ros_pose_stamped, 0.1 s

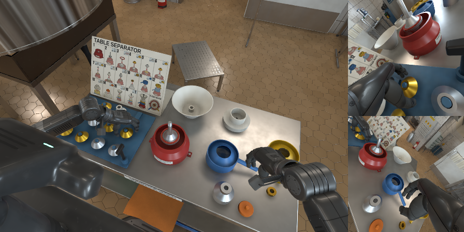R 398 -329 194, 1 0 -100, 86 50 1, 26, tips 15 26 124, 24 67 125, 7 67 125, -10 41 66, -21 40 59. L 452 204 24, 0 0 -100, -71 71 0, 69, tips 15 -4 125, 24 -88 125, 6 -88 126, -10 -40 66, -21 -39 59. Base. Camera 62 -188 810, 56 23 -79, 39 -92 1
right_pose: {position: {x: 0.3975, y: -0.3285, z: 0.1944}, orientation: {x: 0.498, y: 0.867, z: 0.001, w: 0.003}}
right_gripper: {position: 0.0258}
right_thumb: {thumb_x: 0.0148, thumb_y: 0.0265, thumb_z: 0.1242}
right_index: {index_x: 0.0238, index_y: 0.0675, index_z: 0.1251}
right_middle: {middle_x: 0.0066, middle_y: 0.0671, middle_z: 0.1249}
right_ring: {ring_x: -0.0096, ring_y: 0.0405, ring_z: 0.0656}
right_little: {little_x: -0.0215, little_y: 0.0396, little_z: 0.0592}
left_pose: {position: {x: 0.4521, y: 0.2035, z: 0.0240}, orientation: {x: 0.382, y: -0.924, z: 0.001, w: 0.000}}
left_gripper: {position: 0.0689}
left_thumb: {thumb_x: 0.0152, thumb_y: -0.0044, thumb_z: 0.1247}
left_index: {index_x: 0.0236, index_y: -0.0883, index_z: 0.1254}
left_middle: {middle_x: 0.0061, middle_y: -0.0884, middle_z: 0.1257}
left_ring: {ring_x: -0.0097, ring_y: -0.0401, ring_z: 0.0662}
left_little: {little_x: -0.0210, little_y: -0.0390, little_z: 0.0594}
base: {forward: 0.0000, left: 0.0000, turn_left: 0.000}

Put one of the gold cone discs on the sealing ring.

right_pose: {position: {x: 0.3975, y: -0.3286, z: 0.1944}, orientation: {x: 0.498, y: 0.867, z: 0.002, w: 0.003}}
right_gripper: {position: 0.0263}
right_thumb: {thumb_x: 0.0145, thumb_y: 0.0267, thumb_z: 0.1238}
right_index: {index_x: 0.0246, index_y: 0.0685, index_z: 0.1252}
right_middle: {middle_x: 0.0066, middle_y: 0.0672, middle_z: 0.1247}
right_ring: {ring_x: -0.0096, ring_y: 0.0405, ring_z: 0.0648}
right_little: {little_x: -0.0212, little_y: 0.0395, little_z: 0.0586}
left_pose: {position: {x: 0.4520, y: 0.2036, z: 0.0243}, orientation: {x: 0.383, y: -0.924, z: 0.001, w: -0.001}}
left_gripper: {position: 0.0633}
left_thumb: {thumb_x: 0.0152, thumb_y: -0.0074, thumb_z: 0.1247}
left_index: {index_x: 0.0236, index_y: -0.0833, index_z: 0.1254}
left_middle: {middle_x: 0.0061, middle_y: -0.0834, middle_z: 0.1257}
left_ring: {ring_x: -0.0098, ring_y: -0.0401, ring_z: 0.0660}
left_little: {little_x: -0.0215, little_y: -0.0390, little_z: 0.0590}
base: {forward: -0.0001, left: 0.0000, turn_left: 0.000}
